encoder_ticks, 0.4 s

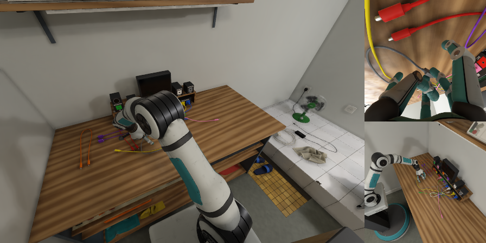R joints -22 38 93 -36 48 100, 668 125 45, 27 -37 -89, 53 -71 45, 29, tips 0 28 100, 64 -21 151, 12 14 148, -11 19 144, -64 -21 151. Torso joints 583. Base. Camera 19 154 735, 67 -30 -68, -41 -91 0
1801,2480,3103,1635,2593,3181,29,0,28,100,64,-21,151,12,14,148,-11,19,144,-64,-21,151,583,0,0,2048

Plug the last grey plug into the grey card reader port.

1801,2480,3103,1635,2593,3181,23,0,28,99,52,-17,154,1,9,144,-8,20,141,-52,-17,154,583,0,0,2048
